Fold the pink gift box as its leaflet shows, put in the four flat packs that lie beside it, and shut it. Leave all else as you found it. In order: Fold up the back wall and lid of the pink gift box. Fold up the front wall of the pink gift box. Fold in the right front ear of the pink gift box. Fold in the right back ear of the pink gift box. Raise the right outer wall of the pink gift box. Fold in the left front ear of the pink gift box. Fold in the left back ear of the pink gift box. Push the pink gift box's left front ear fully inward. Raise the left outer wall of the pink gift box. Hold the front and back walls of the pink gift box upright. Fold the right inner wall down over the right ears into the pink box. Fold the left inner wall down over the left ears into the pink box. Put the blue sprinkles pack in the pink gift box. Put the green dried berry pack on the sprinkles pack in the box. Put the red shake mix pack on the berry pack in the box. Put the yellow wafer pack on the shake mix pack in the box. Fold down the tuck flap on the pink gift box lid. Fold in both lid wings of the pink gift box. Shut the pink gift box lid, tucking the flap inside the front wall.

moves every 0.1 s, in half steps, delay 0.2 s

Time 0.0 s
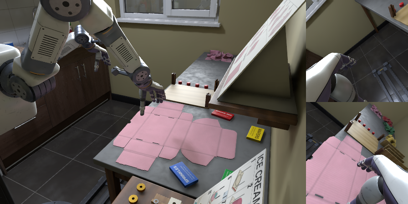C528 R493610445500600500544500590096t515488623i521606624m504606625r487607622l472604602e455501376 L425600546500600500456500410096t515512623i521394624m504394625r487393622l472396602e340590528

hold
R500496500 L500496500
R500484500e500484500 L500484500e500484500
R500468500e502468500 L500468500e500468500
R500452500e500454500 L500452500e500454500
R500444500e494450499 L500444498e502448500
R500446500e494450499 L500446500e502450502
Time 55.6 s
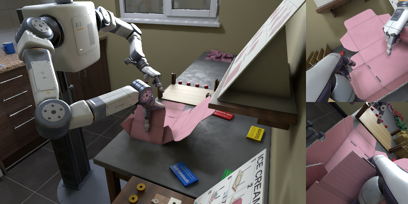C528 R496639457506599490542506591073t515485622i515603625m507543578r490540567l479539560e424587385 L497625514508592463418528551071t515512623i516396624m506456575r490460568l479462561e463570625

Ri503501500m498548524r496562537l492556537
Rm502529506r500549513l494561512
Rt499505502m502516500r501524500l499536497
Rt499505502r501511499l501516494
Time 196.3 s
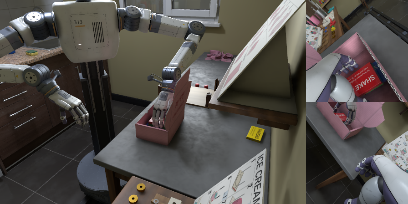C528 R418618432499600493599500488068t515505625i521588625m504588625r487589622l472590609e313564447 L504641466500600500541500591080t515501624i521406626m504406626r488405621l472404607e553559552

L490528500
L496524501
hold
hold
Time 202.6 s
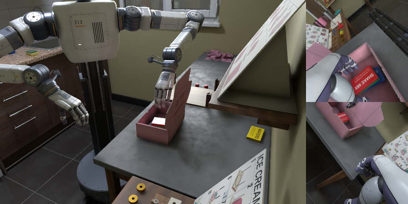C528 R418618432499600493599500488068t515505625i521588625m504588625r487589622l472590609e313564447 L509619481501600499535500594068t515494625i521411626m504411625r488410622l472409608e552541576

L552488603500492500500t500501500
R498500500 L552486601500490500500e435420593
L563482596500484500500e431426579
L573480582498476500500e432442569
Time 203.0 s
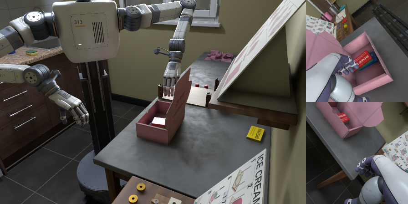C528 R418618432499600493599500488068t515505625i521588625m504588625r487589622l472590609e313564447 L519615502500600499529501596070t515496625i521410625m504411625r488410622l472409608e541525597

L590480563498472500500e440466558
L600482544498470500500e454494545
L605488510498468498500
L604496478498464498500
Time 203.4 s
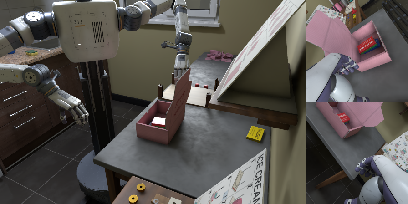C528 R418618432499600493599500488068t515505625i521588625m504588625r487589622l472590609e313564447 L535611517501600497513503599070t515496625i521411625m504411625r488410622l472409608e529517609

L597510447500464498500
L586520428498466500500
L576528414498468500500e563540434
L569530411498468498500
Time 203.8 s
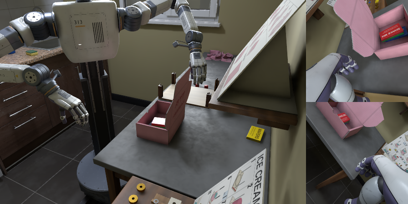C528 R418618432499600493599500488068t515505625i521588625m504588625r487589622l472590609e313564447 L555611512502600497488503599070t515496625i521411625m504411625r488410622l472409608e536518600

L567532409497468496500
L565536409495470497500
L563538408496470499500
L563540408498470498500
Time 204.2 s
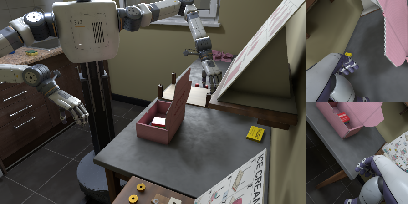C528 R418618432499600493599500488068t515505625i521588625m504588625r487589622l472590609e313564447 L569618494503600496467505594070t515496625i521411625m504411625r488410622l472409608e547532588

L563540412498468498500
L560540418497468496500
L557540423497466496500
L554542427497466496500
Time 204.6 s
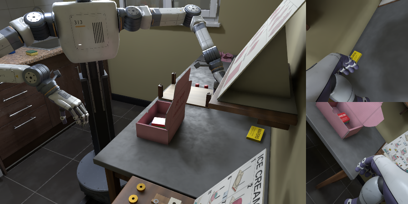C528 R418618432499600493599500488068t515505625i521588625m504588625r487589622l472590609e313564447 L582626477504600495448506585070t515496625i521411625m504411625r488410622l472409608e553545572

L554546431496466499500e505552412
L552548431496466499500
L550550432497468496500
L547552434497468496500
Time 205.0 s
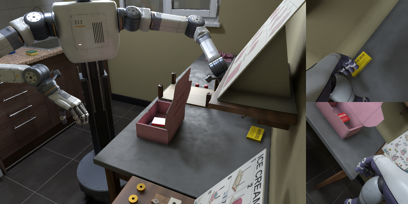C528 R418618432499600493599500488068t515505625i521588625m504588625r487589622l472590609e313564447 L594634463506600494429508570070t515496625i521411625m504411625r488410622l472409608e554555554

L533538452498476498500
L515520476
hold
L498500500500500498500
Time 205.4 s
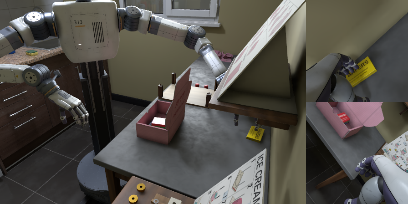C528 R418618432499600493599500488068t515505625i521588625m504588625r487589622l472590609e313564447 L602643452508600494417509556070t515496625i521411625m504411625r488410622l472409608e551564540

hold
L500500498
hold
hold
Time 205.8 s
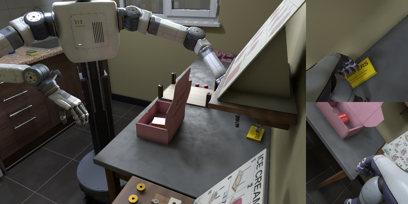C528 R418618432499600493599500488068t515505625i521588625m504588625r487589622l472590609e313564447 L602643452508599494417510555070t515496625i521411625m504411625r488410622l472409608e551564540

L502506502
L505516503
L503522504
L500518502
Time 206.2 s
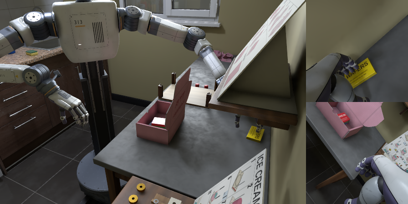C528 R418618432499600493599500488068t515505625i521588625m504588625r487589622l472590609e313564447 L602644452509599494417510555070t515496625i521411625m504411625r488410622l472409608e551565540

L495510505
L485508510
L474508518
L465508523m500503501
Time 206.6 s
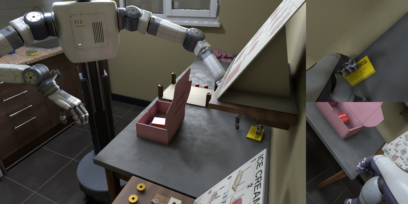C528 R418618432499600493599500488068t515505625i521588625m504588625r487589622l472590609e313564447 L602646453509599494418511555071t515496625i521411625m504409625r488410622l472409608e551565541

L458506529m500504501
L456506529m500505501
L461508526m500506501
L471506521m500507500
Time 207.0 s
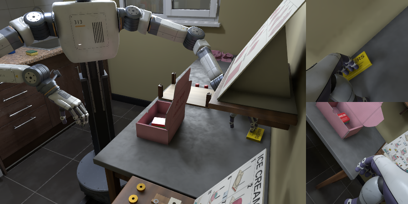C528 R418618432499600493599500488068t515505625i521588625m504588625r487589622l472590609e313564447 L595646457510599494418512555072t515496625i521410625m504407625r488410622l472409608e552564547

L483496511m500501500
L493486505m500498500
L498482502m500498500
hold
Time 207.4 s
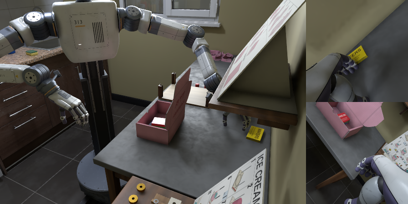C528 R418618432499600493599500488068t515505625i521588625m504588625r487589622l472590609e313564447 L590646461509599494417510555069t515495625i521410625m504413626r488410622l472409608e552563551

hold
hold
L520502483500498498500t500509500i500491500m500491500r500491500l500492497
L540502468497498496500t500510500i500490500m500490500r500490500e496510462
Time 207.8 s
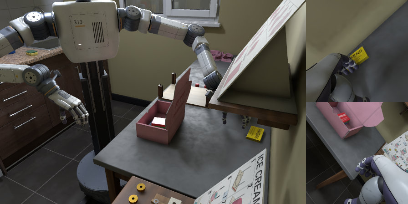C528 R418618432499600493599500488068t515505625i521588625m504588625r487589622l472590609e313564447 L590644461509599494417510555070t515496625i521410625m504411626r488410622l472409608e552562551

L552502458l500493497e495512452
L555502461497500496500e493512453
L550502466e491514455
L544502473e491510457
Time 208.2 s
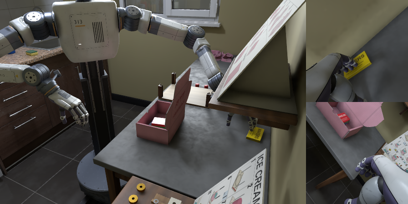C528 R418618432499600493599500488068t515505625i521588625m504588625r487589622l472590609e313564447 L598644455510599493417512555090t515505625i521400625m504402626r488400622l472402606e551564543

L532502481500500500500
L520504487502500502500
L509508493503500504500
L504510497503500506500
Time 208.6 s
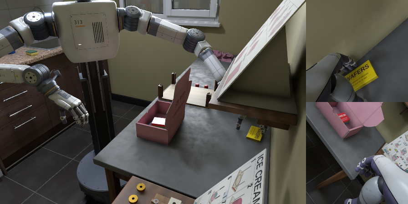C528 R418618432499600493599500488068t515505625i521588625m504588625r487589622l472590609e313564447 L606645450511599493417513555090t515506625i521400625m504401626r488400622l472400605e550566535

L500512500503500506500
L500508500503500504500t500495500i500506500m500505500r500506500l500504502
L496506503503500504500t500497501i500502501m500500499
L491504507503500504500t500482502i500508501m500504500r500505500l500504502
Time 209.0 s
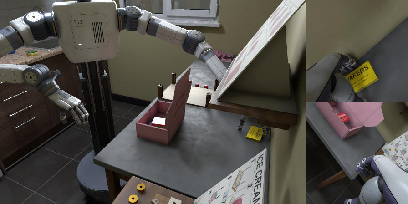C528 R418618432499600493599500488068t515505625i521588625m504588625r487589622l472590609e313564447 L606647449507600495417509555090t515506625i521401626m504401626r488400622l472400605e549567533

L484504513503500504500t501467500i500516501m500508500r500503500l500503501
L476506518503500504500t502457495i499522500m500512500
L473508520505500503500t502464493i499517499m500510499r500503500l500502501
L472506518505500505500t503468488i499527494m500519497r500510500l500509502
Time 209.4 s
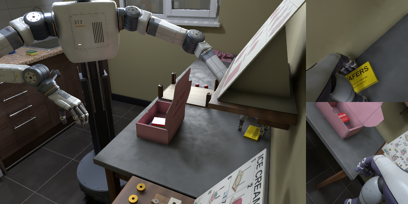C528 R418618432499600493599500488068t515505625i521588625m504588625r487589622l472590609e313564447 L604647451504600497417505555058t515484626i521415627m504409626r488407622l472406607e550566535

L474506518t502481493i500522496m500517498r500516500l500516502
L476506516503500506500t500490497i500516498m500513499r500512500
L484504513t499494498i501507499m500505500r500499500
L489504508t498499499i501502500m500502500r500498500
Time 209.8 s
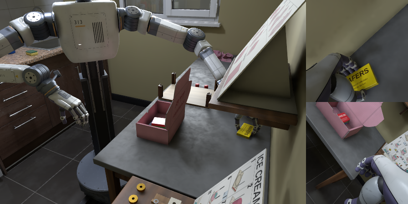C528 R418618432499600493599500488068t515505625i521588625m504588625r487589622l472590609e313564447 L599647454502600499417502555048t516481624i520419625m504418625r488417622l472419610e551564540

Lt498500500m501501500
Lt499500500i500501500m500501500
hold
Lt500499500m500501500
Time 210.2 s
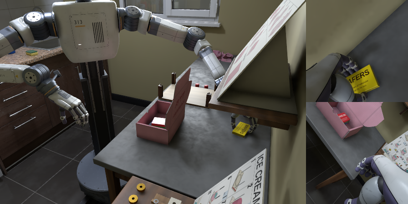C528 R418618432499600493599500488068t515505625i521588625m504588625r487589622l472590609e313564447 L597647455500600499417501555052t515486624i521420625m504418625r488415622l472422609e551564541

L500502500t500499500i500501500
Lt501500500i500500501
Lt501498500i500502500
Lt501492500i500504500r500501500
Lt501487499i500506499m500502500
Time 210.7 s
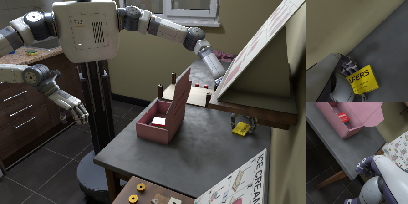C528 R418618432499600493599500488068t515505625i521588625m504588625r487589622l472590609e313564447 L597647455500600500417500555054t515487624i521419626m504418625r488415622l472422609e551564541

Lt501485498r500502500
L500500500t501485498i500506499m500504500l501501500
L498488500
L494474503i499507500
L485468506l500501500
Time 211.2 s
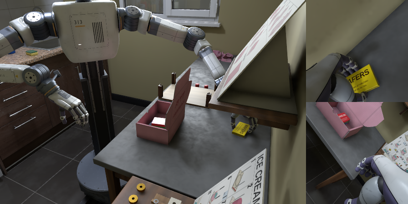C528 R418618432499600493599500488068t515505625i521588625m504588625r487589622l472590609e313564447 L596647456500600500417500555050t516484624i521419625m504418625r488416622l472423609e551564541

L477472510
L483484509
hold
hold
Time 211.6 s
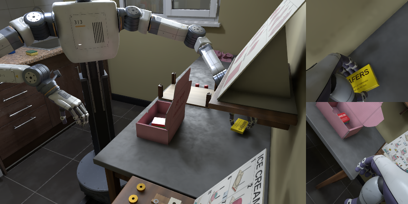C528 R418618432499600493599500488068t515505625i521588625m504588625r487589622l472590609e313564447 L593642457500600499417501555050t516483624i521419626m504418625r488416622l473424609e553561545

hold
hold
L481474533500512500500
L463452564500526500500t499488498
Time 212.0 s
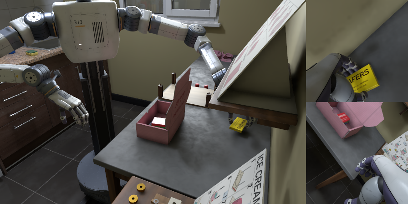C528 R418618432499600493599500488068t515505625i521588625m504588625r487589622l472590609e313564447 L593642457500600500417500555050t516483624i521419626m504418625r488416622l473424609e553561545

L455438588500534500500
L451440588500536502500
L449442589500534502500
L448446587500534502500
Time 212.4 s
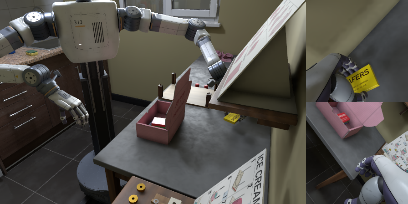C528 R418618432499600493599500488068t515505625i521588625m504588625r487589622l472590609e313564447 L586633470501600500427501569050t515483624i521419626m504418625r488416622l473424609e554550564

L446450587500532502500
L444450587500532502500
L438456588500532500500e460432585
L434464587500532500500
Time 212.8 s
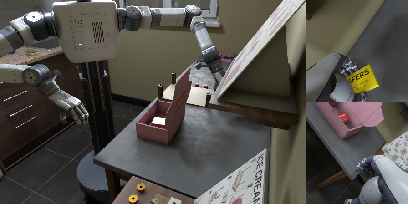C528 R418618432499600493599500488068t515505625i521588625m504588625r487589622l472590609e313564447 L576622487500600500445500583050t515483624i521420626m504418626r488416622l473424609e549535583

L428474584500534502500
L423484582502538502500
L417488577500540502500
L409492570500538502500
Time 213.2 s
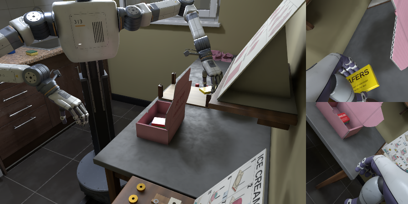C528 R418618432499600493599500488068t515505625i521588625m504588625r487589622l472590609e313563447 L563615504500600500465500594050t515483624i521420626m504418626r488416622l473424609e540522597

L401500555500532500500
L397508540500528500500e474474516
L400514509500528502500e492508513
L406518478500530502500e513540504
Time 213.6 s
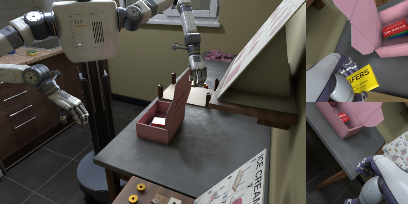C528 R418618432499600493599500488068t515505625i521588625m504588625r487589622l472590609e313563447 L547614516501600500487500599050t515483624i521420626m504418626r488416622l473424609e534512600

L419516444500526502500e534570485
L431512419500522502500e549582464
L439510404500516500500
L443508401500514500500
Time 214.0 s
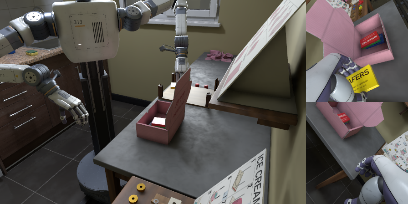C528 R418618432499600493599500488068t515505625i521588625m504588625r487589622l472590609e313564447 L527617511500600500508500600050t515484624i521420626m504418626r488416622l473424609e538523599

L444506399500514500500
L447508401500514500500
L447512401500514500500
L451516402500516500500
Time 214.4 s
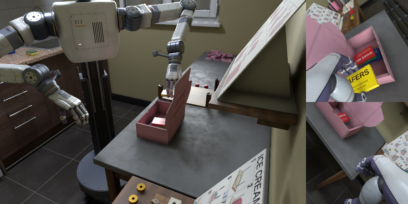C528 R418618432499600493599500488068t515505625i521588625m504588625r487589622l472590609e313564447 L515619491500600500518500598050t515483624i521420626m504418626r488416622l473424609e550538582

L458528409500516500500
L468544422498514500500
L484562446498510500500
L498570472
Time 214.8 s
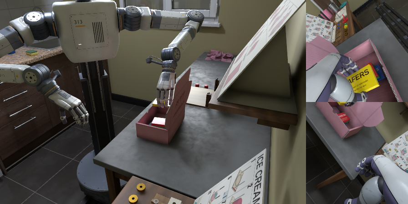C528 R418618432499600493599500488068t515505625i521588625m504588625r487589622l472590609e313564447 L506624472500600501529499596050t515483624i521420626m504418626r488416622l473424609e554550560

L505560491
L502540500e498512486
L500520500
L500506500
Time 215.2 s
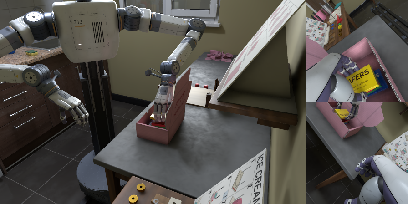C528 R418618432499600493599500488068t515505625i521588625m504588625r487589622l472590609e313564447 L505636467500600500532500595050t515483624i521420626m504418626r488416622l473424609e554556554

hold
hold
hold
Lt500494500i500503500m500502500
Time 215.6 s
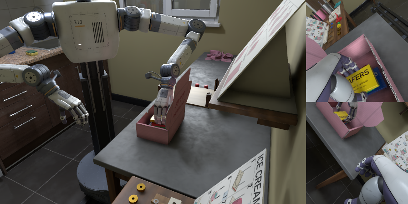C528 R418618432499600493599500488068t515505625i521588625m504588625r487589622l472590609e313564447 L505638467500600500532500595050t515484624i520420626m504418625r488416622l473424609e554556553

Lt500501500i500501500m500501500r500501500
Lt500502500i500498500m500498500r500498500l500498500
Lt500503500i500495500m500495500r500495500l500495500
Lt500511500i500489500m500489500r500489500l500488500
Lt500514500i500490500m500485500l500485498
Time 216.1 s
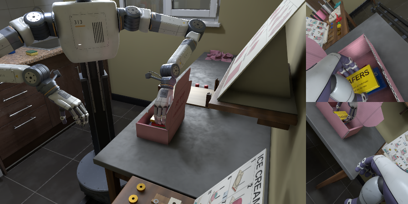C528 R418618432499600493599500488068t515505625i521588625m504588625r487589622l472590609e313564447 L505638467500600500532500595054t515487624i521418626m504417625r488415622l473423610e554556553

Lt500510500m500494500r500497500
Lt500504500m500501500l500495498
Lm500503500
hold
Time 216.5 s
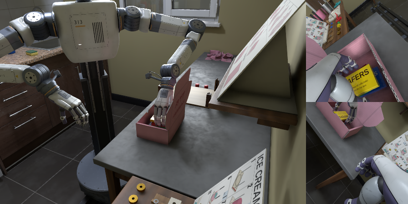C528 R418618432499600493599500488068t515505625i521588625m504588625r487589622l472590609e313564447 L505638467500600500532500595078t515499625i521408626m504405625r488407622l473409608e554556553

Lt500499500
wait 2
L498458502499502496500
L495416509497504492500
L486398530497504490500
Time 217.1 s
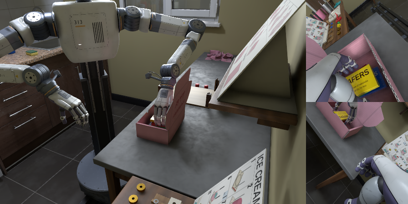C528 R418618432499600493599500488068t515505625i521588625m504588625r487589622l472590609e313564447 L505636467500600500532500595076t515498625i521408626m504407625r488407622l473408608e554555554

L477416550497504490500
L482450541
L493482517
hold
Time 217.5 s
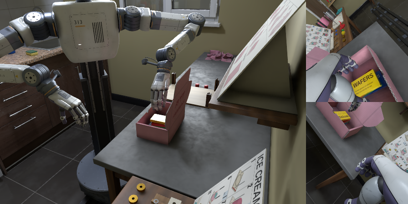C528 R418618432499600493599500488068t515505625i521588625m504588625r487589622l472590609e313564447 L502618474507600497535501594076t515498625i521407626m504407625r488407622l473408608e554548562

hold
hold
hold
B501498506
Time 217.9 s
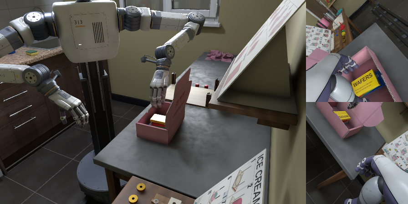C528 R418618432499600493599500488068t515505625i521588625m504588625r487589622l472590609e313564447 L502618474506600497535500594076t515498625i521407626m504407625r488407622l473408608e554548563

B504496516
B507493529
B509489540
B512485550
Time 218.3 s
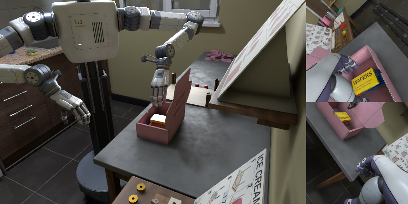C528 R422618431499600493600500492068t515505625i521588625m504588625r487589622l472590609e317564441 L504618476507600498530500595076t515498625i521407626m504407625r488407622l473408608e553548567

B514482559
B514480566
B514478572
B514475576
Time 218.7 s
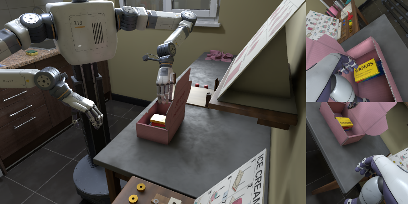C528 R435618426500600493600500507068t515505625i521588625m504588625r487589622l472590609e327564425 L509618483507600499516500599076t515498625i521407626m504407625r488407622l473408608e546548578

B514473578
B513472580
B510472578
B507473574
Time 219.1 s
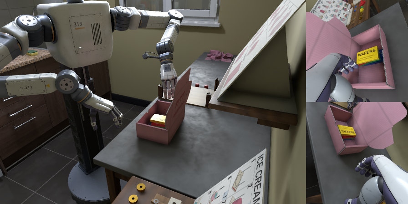C528 R456618424502600493595500532068t515505625i521588625m504588625r487589622l472590609e355564392 L513618498507600500491500600076t515498625i521407626m504407625r488407622l473408608e522548601

B506475570
B504478562
B502481555
B502484546
